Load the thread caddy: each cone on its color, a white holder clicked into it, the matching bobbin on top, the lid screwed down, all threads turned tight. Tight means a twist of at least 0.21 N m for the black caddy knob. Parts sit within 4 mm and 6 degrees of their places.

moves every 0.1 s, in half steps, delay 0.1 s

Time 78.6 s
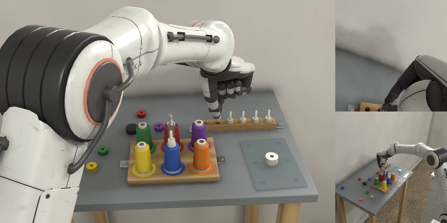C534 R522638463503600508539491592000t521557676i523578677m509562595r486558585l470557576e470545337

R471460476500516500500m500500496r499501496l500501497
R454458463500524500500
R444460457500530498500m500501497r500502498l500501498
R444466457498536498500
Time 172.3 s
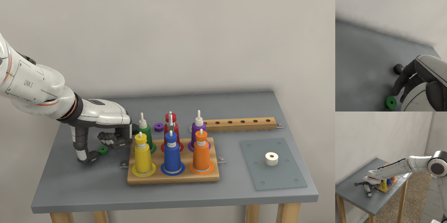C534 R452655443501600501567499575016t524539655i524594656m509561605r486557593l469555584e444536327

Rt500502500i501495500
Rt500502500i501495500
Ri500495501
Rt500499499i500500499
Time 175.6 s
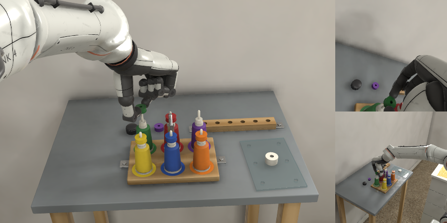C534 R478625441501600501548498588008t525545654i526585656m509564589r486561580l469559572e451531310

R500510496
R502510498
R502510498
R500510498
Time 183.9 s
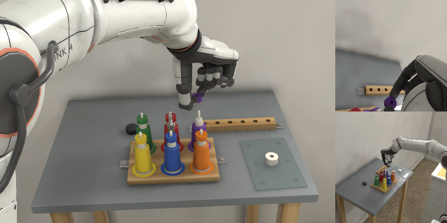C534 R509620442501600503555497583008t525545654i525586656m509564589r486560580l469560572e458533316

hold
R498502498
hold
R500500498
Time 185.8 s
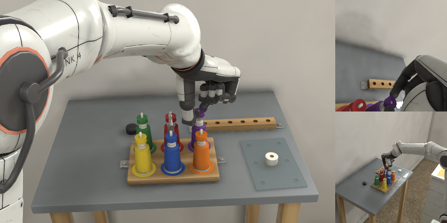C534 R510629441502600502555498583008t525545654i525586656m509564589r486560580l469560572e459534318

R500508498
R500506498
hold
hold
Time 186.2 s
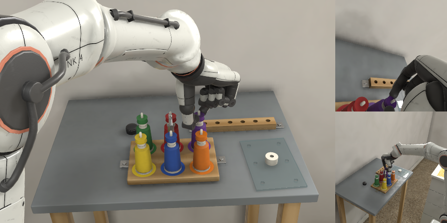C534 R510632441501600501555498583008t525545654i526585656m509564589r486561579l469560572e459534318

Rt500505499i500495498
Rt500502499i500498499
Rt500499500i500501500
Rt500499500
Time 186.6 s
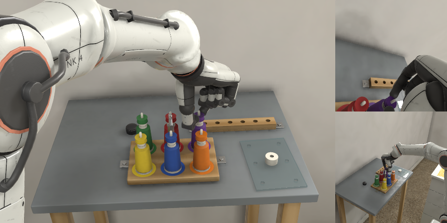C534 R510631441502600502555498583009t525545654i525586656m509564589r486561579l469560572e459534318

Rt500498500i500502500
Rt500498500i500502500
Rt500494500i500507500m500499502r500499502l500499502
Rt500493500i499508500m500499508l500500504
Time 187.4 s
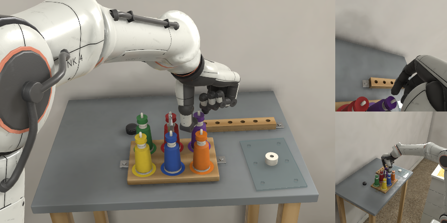C534 R510632441502600502555498583020t524536654i525596656m509561601r486558587l469556580e459534318

R500496500m500501503l501500502
R500482500r500500503l501500502
R502464498r500500503
R506450494r500500503l500499502
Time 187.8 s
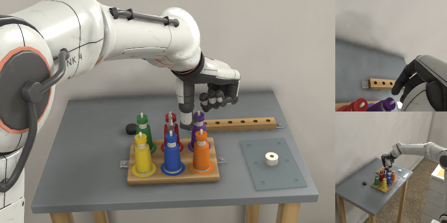C534 R510629441502600502555498583021t524536654i524596656m509562605r486558590l470556583e459534318

R519450491500502500500r500500503
R543470484500504500500r500499502
R567496478500506502500
R582522473500508502500
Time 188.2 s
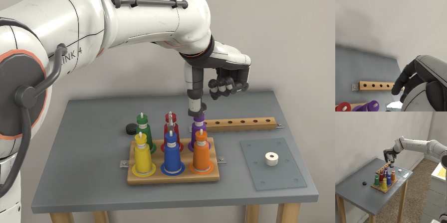C534 R517621439502600502557498582021t524536654i524596656m509562605r486557593l469555585e459533316

R588538471500508500500
R586550471500508500500
R582554471500510500500
R574556474500510500500
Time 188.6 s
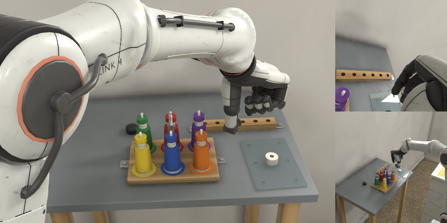C534 R535630433500600501562499579021t524536654i524596656m509562605r486557594l469555585e466535319

R565558476498508498500
R551554481500506498500
R535546486500504498500
R519536491
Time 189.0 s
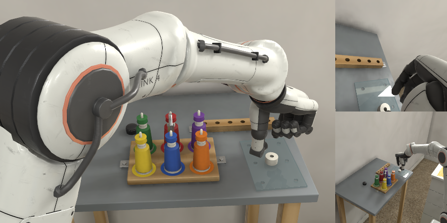C534 R548643429500600501566500576021t524536654i524596656m509562605r486557594l469555585e473538323

R506524496500502498500
R500510498
hold
hold
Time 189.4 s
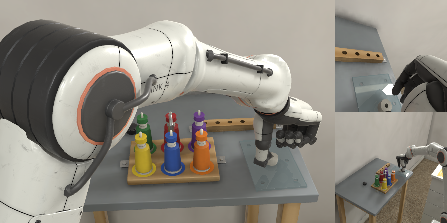C534 R550648428500600500566499575021t524536654i524596656m509562605r486557594l469555585e475540324

hold
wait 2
R498496500
hold
hold
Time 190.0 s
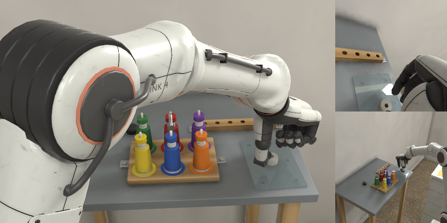C534 R550647428501600501566499575021t524536654i524596656m509562605r486557594l469555585e475540324

R498498498
hold
R498500498
R498514498
R498528496
R498530496
R500520498
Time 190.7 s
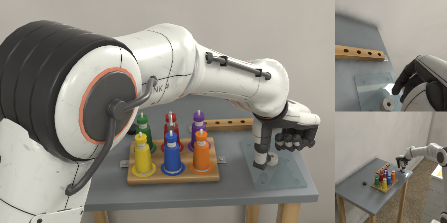C534 R549650428501600500566499575021t524536654i524596656m509562605r486557594l469555585e475541325

R500510498
hold
hold
hold
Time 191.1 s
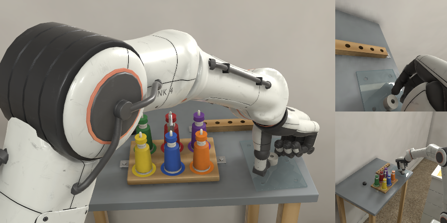C534 R550654428501600501566499575021t524536654i524596656m509562605r486557594l469555585e476541326

Rt501505500i501495500
hold
hold
Rt500502500i500495500
hold
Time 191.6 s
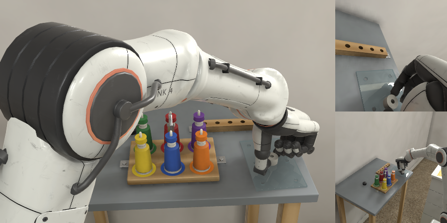C534 R550654428501600501566499575014t524541654i525592656m509562605r486557594l469555585e476541326

Rt500501500i500495500
Rt500503500i500501500
Rt500501499i500498499
Rt500506498i501493497m500500497r500501497l501501497
Rt501510496i502487495m500499495r500500496l501501496
Rt501511495i502487494r500500496
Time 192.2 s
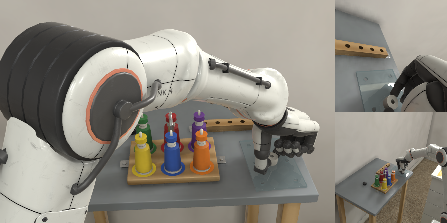C534 R550654428501600501566499575011t524543654i525588656m509562605r486557593l469555584e476541326

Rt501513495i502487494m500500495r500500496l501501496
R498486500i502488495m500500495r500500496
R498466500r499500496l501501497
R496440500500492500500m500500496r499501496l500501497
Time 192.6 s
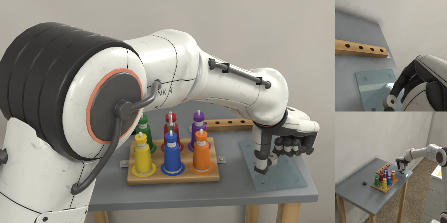C534 R550653428501600500566499575009t524544654i525587656m509562598r486557588l470557579e476541326

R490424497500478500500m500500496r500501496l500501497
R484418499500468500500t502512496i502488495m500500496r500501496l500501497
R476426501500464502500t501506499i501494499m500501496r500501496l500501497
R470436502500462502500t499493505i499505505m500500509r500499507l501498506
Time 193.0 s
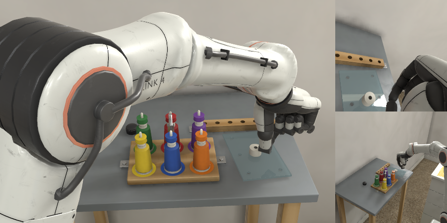C534 R548639428501600501555499583000t525555649i527575651m509561593r486558583l470558575e473538321

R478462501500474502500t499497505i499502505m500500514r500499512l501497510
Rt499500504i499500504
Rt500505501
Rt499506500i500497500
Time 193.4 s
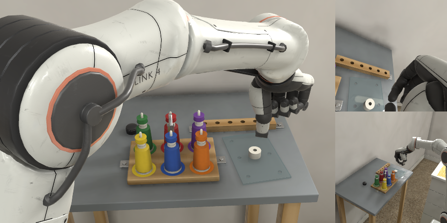C534 R544630429501600501539499592000t525553655i526577657m509561604r486557592l470555583e472537319

Rt500505500
R498502500500502500500t500500499i500498499
R496516506500506500500t500494499i499504499
R491532512500514500500t499485501i498514499
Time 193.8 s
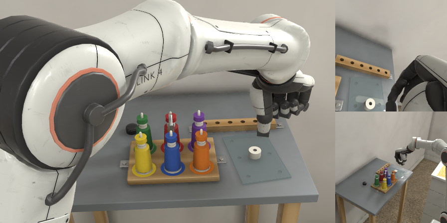C534 R544630429500600501540499592000t524557655i526576657m509561605r486557594l470555584e472537319

R489544515500522500500t500482501i498520500
R489546517500526498500t500485502
R489546515500526498500t500492500
R491540512502520498500t500497499
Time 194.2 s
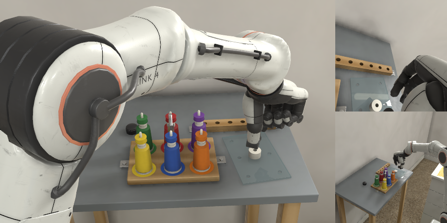C534 R542639432500600500553500585016t524540655i524594657m509562605r486557594l470555584e472538323

R496530506502512498500
R496522502
R498510500500502500500
hold
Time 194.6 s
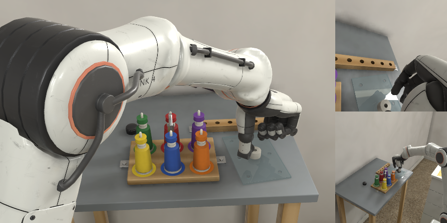C534 R541647434500600501561499579021t524537654i524596657m509562605r486557594l470555584e472540326

hold
R500500498
R500512496
R502526496
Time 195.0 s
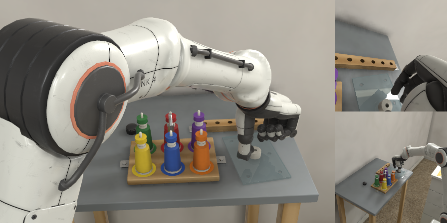C534 R541648434500600501562499579021t524537654i524596657m509562605r486557594l470555584e472540326

R502528498
R500522498
R498510498
hold
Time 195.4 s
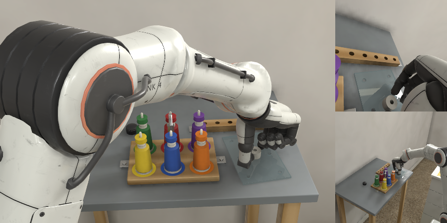C534 R541653434500600501562500579021t524537654i524596657m509562605r486557594l470555584e474541328

hold
Rt500505500i500497500
Rt500507500i500495500
Ri500495500
Ri500495500
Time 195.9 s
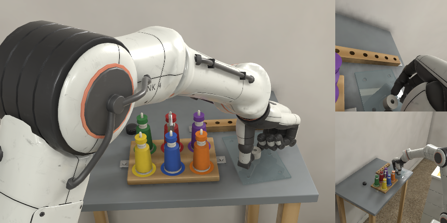C534 R541653434500600501562499579016t524540655i524593657m509562605r486557594l470555584e474541328

Rt500496500i501495500
Ri501494500
Rt501501499i501496498m500500499r500500499l500500499
Rt501507498i501495497m500499495r500500496l500500496
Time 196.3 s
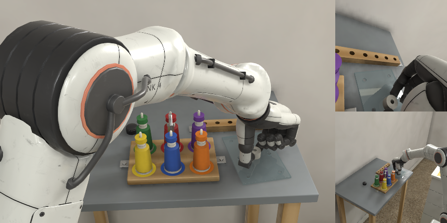C534 R541653434500600501562499579013t524540655i525588657m509562605r486557594l470555584e474541328

Rt500506498i500497497l501500496
Rt501507498i501494498m500500495r500500496l501501496
R498494498m500500495r500500496l501501496
R498476498r500500496
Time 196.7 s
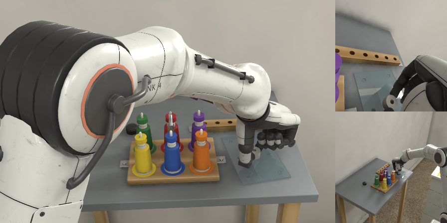C534 R541654434500600501562499579010t524542654i525587656m509561600r486557589l470556580e474541328

R500454498t500507498i501493497m500500496r500501496l500501497
R500424498m500500496r500501496l500501497
R498408498500498500500t500508498i501492497m500500496r499501496l500501497
R492402500500486500500t501510497i501491496m500500496r499501496l500501497
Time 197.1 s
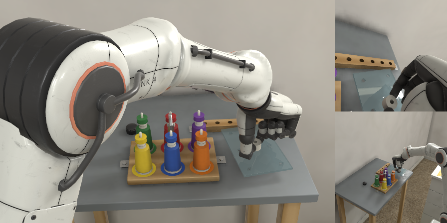C534 R541645434500600501562499579010t524542654i525586656m509561595r486558585l470557576e472539325

R486416499500474500500t502511496i502490495m500501497
R478432499500468500500t502512495i502489494r500502498l500501498
R470444498500464502500t502513495i503487494m500502498l500501499
R466458498500464502500m500502498r500502499
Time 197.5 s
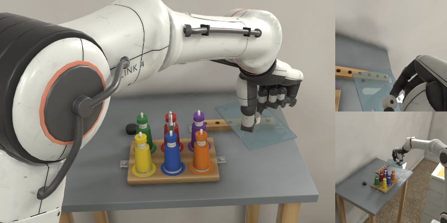C534 R539627434501600501548498587009t524543654i525586656m509562591r486559581l469558573e469536319

R464464498500464502500r499502499
R460470498500464502500i501488494
R460474498500464502500
R460478498500464502500
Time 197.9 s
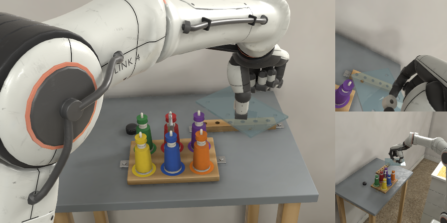C534 R531619434501600501523499597010t524543654i526586656m509564589r485561580l469559572e468535317

R460480498500464502500
R460484498500462502500
R460486498500464502500
R458488498500464504500
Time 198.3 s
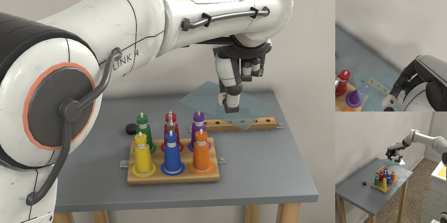C534 R522615434501600501496499600010t524543654i525586656m509564589r485561580l469559572e468535317

R456492498500464504500
R456494498500464502500
R452494497500464502500
R452494497498464502500
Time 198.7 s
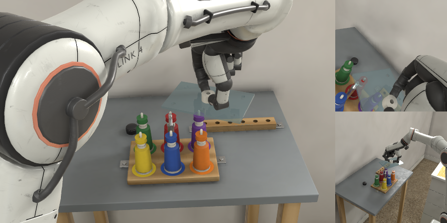C534 R513613434500600502469498595010t524543654i525586656m509564589r485561580l469559572e469536319

R450498497498464502500
R446502497498466502500
R446508497498468502500
R452512497500472502500
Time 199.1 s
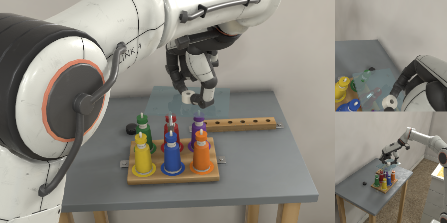C534 R502612433500600501445499584010t524543654i525586656m509564589r485561580l469559572e469537321

R458518498500478502500
R474520499500486502500
R490520497498492502500
R498512498
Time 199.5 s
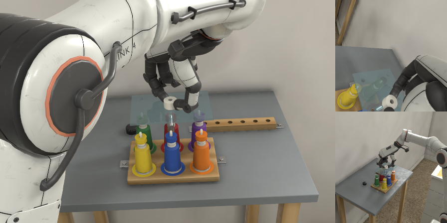C534 R494616433499600501432499573010t524543654i525586656m509564589r485561580l469559572e468538324

R498502498
hold
hold
hold
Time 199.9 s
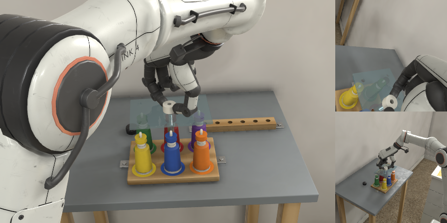C534 R493618433498600500431499572010t524543654i525586656m509564589r485561580l469559572e469538325

R500498500502504502500
R502500502502508502500
R502504500500508500500
R500508498
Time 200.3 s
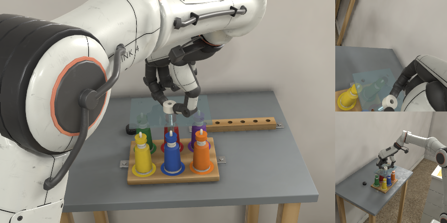C534 R494618434498600501434498575010t524543654i525586656m509564589r485561580l469559572e469538324

R498508498
R498508498
R498510498
R500510498
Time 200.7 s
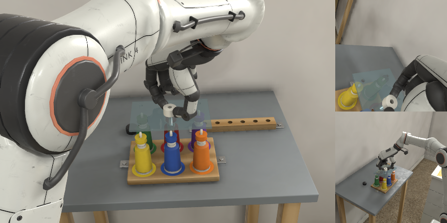C534 R494621434498600501434498575010t524543654i525586656m509564589r485561580l469559572e469538324

R500508498
R500508498
R498508498
R498508498
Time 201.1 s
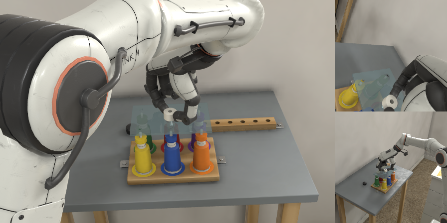C534 R494623434498600500434498575010t524543654i525586656m509564589r485561580l469559572e469538325

R500508498
R500508498
R500510498
R498508498
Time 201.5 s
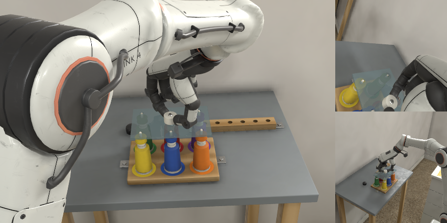C534 R494626434498600501434498575010t524543654i525586656m509564589r485561580l469559572e469539325

R498504498
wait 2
R500500498t501507498i501494498
Rt500500501i500499500
R500498498t500499500i500501500
Rt500498500i500501500
R500500498t500498499i500502499
Rt500497499i500502499
